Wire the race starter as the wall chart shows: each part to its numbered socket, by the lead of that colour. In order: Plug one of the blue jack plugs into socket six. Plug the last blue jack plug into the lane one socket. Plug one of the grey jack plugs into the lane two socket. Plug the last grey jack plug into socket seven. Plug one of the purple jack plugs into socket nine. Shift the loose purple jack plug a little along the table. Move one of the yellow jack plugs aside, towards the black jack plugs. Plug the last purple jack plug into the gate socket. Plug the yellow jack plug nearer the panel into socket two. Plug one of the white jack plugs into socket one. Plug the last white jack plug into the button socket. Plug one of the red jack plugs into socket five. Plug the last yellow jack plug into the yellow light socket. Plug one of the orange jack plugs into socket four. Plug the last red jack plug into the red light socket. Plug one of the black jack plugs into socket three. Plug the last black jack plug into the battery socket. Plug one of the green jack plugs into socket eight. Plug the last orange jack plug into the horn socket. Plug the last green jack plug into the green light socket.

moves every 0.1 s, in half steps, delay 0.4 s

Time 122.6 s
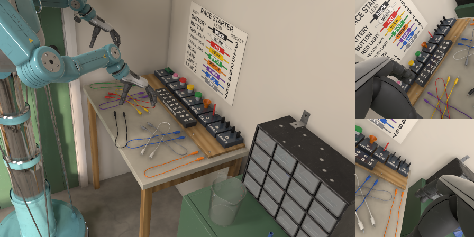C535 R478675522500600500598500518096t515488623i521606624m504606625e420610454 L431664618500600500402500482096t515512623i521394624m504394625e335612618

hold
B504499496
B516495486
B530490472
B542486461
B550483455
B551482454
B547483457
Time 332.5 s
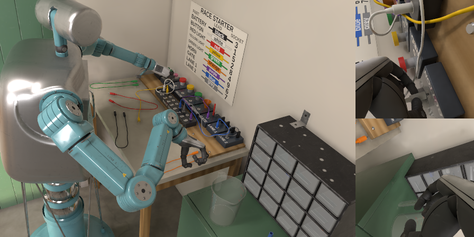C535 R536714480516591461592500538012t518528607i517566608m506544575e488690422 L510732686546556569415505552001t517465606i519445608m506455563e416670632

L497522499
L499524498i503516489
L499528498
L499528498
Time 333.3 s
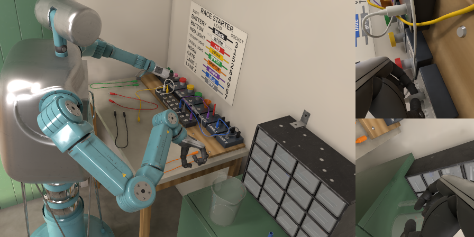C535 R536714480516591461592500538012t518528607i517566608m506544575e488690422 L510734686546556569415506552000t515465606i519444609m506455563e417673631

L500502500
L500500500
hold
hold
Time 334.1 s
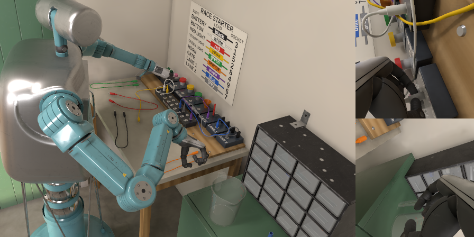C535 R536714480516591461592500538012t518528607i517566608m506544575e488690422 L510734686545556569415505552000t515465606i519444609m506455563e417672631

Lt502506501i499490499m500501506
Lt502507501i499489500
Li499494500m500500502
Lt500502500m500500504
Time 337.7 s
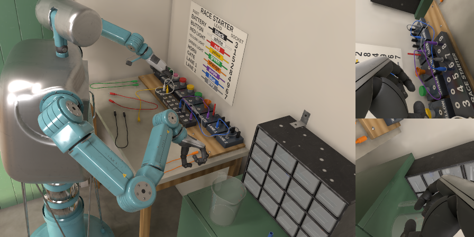C535 R536714480516591461592500538012t518528607i517566608m506544575e488690422 L500701622528585545415500553012t518472606i517434607m506457574e399644637

hold
L500500500
L497502502498502501500
L487504509495506503500
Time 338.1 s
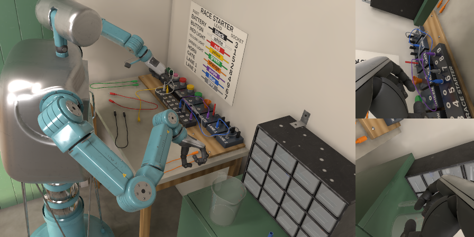C535 R536714480516591461592500538012t518528607i517566608m506544575e488690422 L499701616527587542415500553012t518472606i517434607m506457574e402643637

L473508517491512508500
L463514527484522515500
L457516533477530520500
L452518536473536525500
L446522538472542530500
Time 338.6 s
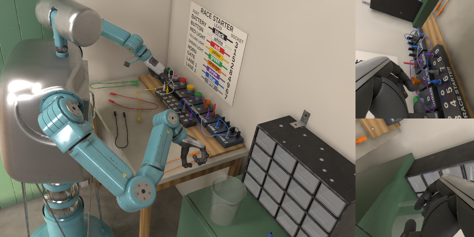C535 R536714480516591461592500538012t518528607i517566608m506544575e488690422 L497702617526588539417500556012t518472606i517434607m506457574e400644637

L441526538471548536500
L440530539473548539500
L438534540478548543500
L438538540482550545500
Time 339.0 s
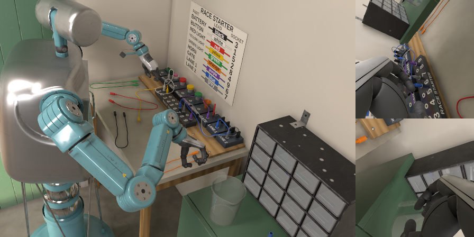C535 R536714480516591461592500538012t518528607i517566608m506544575e488690422 L486706623518597518432499573012t518472606i517434607m506457574e394646637

L437542539486550548500
L436548537491548549500e596526486
L433558536496548548500e591542479
L429568534499550550500
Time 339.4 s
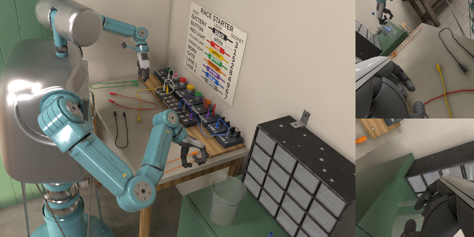C535 R536714480516591461592500538012t518528607i517566608m506544575e488690422 L472712631493600497463500593012t518472606i517434607m506457574e404644637

L431576530503544546500
L438582526504534536500
L453572519504520521500
L473552510
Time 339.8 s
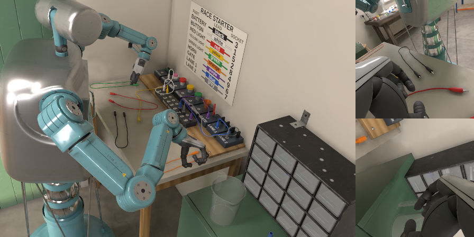C535 R536714480516591461592500538012t518528607i517566608m506544575e487690422 L457723639459591498497501600012t518472606i517434607m506457574e423648635

L489530505
hold
L500502500
hold
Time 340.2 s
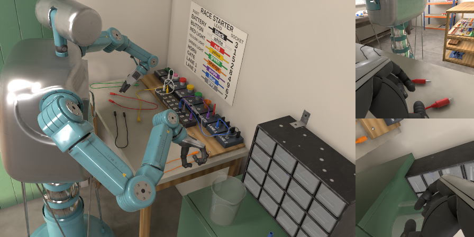C535 R536714480516591461592500538012t518528607i517566608m506544575e487690422 L445738645442581510518501598012t518472606i517434607m506457574e436661628

hold
L494502502500502500500
L487504502
L475508502501502502500
L464512504501502502500
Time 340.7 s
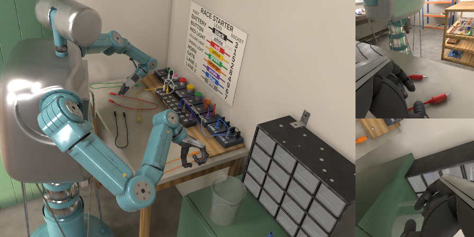C535 R536714480516591461592500538012t518528607i517566608m506544575e487690422 L444741645442581511518500598012t518472606i517434607m506457574e437664627

L463518505
L468524506500502500500
L479524504
L488518500
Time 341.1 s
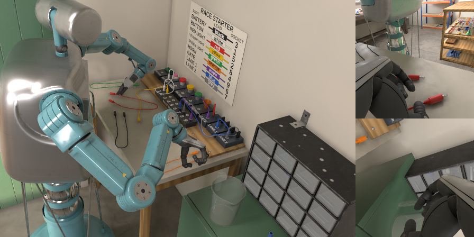C535 R536714480516591461592500538012t518528607i517566608m506544575e487690422 L441742645442580512519500598012t518472606i517434607m506457574e434664628

L497514499
L500512500
L500508500
L500506500
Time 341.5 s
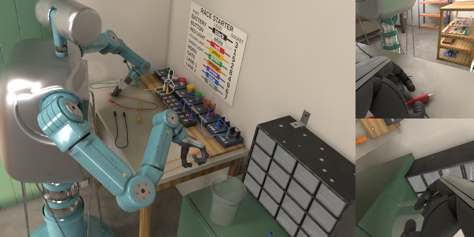C535 R536714480516591461592500538012t518528607i517566608m506544575e487690422 L435746646441580512520500598012t518472606i517434607m506457574e431665629

hold
hold
Lt499495500i500504501
hold
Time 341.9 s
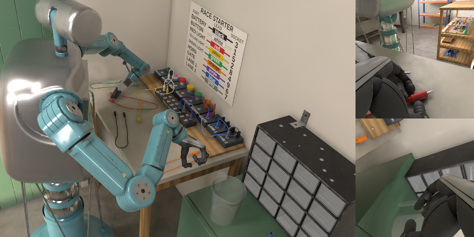C535 R536714480516591461592500538012t518528607i517566608m506544575e487690422 L434748646441580512520500598012t518472606i518434607m506457574e432667628

L500506500500500500500i500504501
Li500505500
hold
Lt500498500i501504500
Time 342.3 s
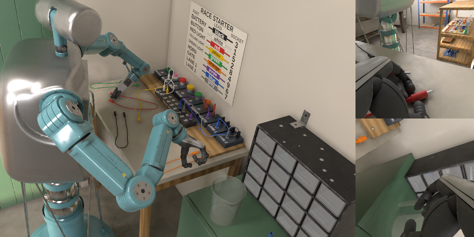C535 R536714480516591461592500538012t518528607i517566608m506544575e487690422 L434748646441580512521500598011t518472606i518435607m506457574e432667628

Lt499497501i500504501
Lt499497500i500504501
Lt499501500i499500500
Lt500496498i501504498m500500499
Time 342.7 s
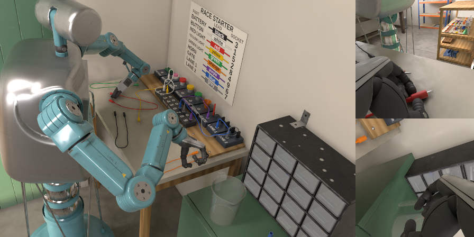C535 R536714480516591461592500538012t518528607i517566608m506544575e487690422 L434748646441580512521500598004t518468606i518440607m506457574e432667628

Lt500492496i501507496m500500497
Lt500491496i502509496
L498504501m500500497
Lt500492496m500500497
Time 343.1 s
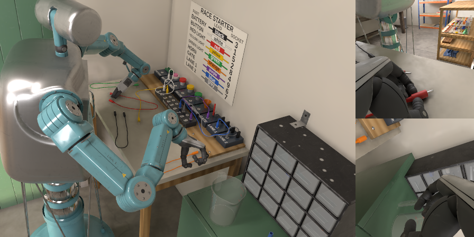C535 R536714480516591461592500538012t518528607i517566608m506544575e487690422 L434748646441580512521500598002t518466607i518443608m506457574e432667628

Lm500500497
Lm500500497
hold
Lm500500497
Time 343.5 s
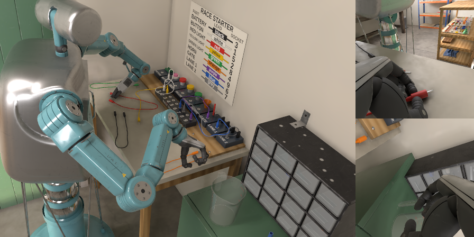C535 R536714480516591461592500538012t518528607i517566608m506544575e487690422 L434749646442580512521500598000t519465606i519444607m507457571e432667628

L498498501
L498490501t500491496m500500497
L504472499t500493497i500507497m500499498
L515452497t500496498i500505498m500499498
L527438494499490491500i500504498m500499499
